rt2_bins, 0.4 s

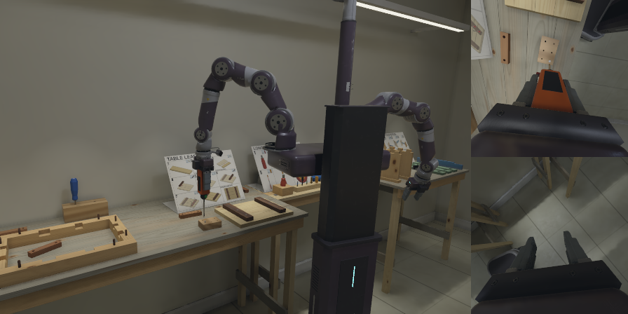R 142 -631 897, 45 -12 -88, -26 -96 0, 55. L 235 449 1022, 1 -1 -100, -97 -23 0, 46. Base. Camera -1053 763 1414, 92 -33 -20, -33 -94 2

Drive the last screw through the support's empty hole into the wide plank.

0 128 128 128 128 128 128 105 129 127 127 128 128 128 156 128 128 128
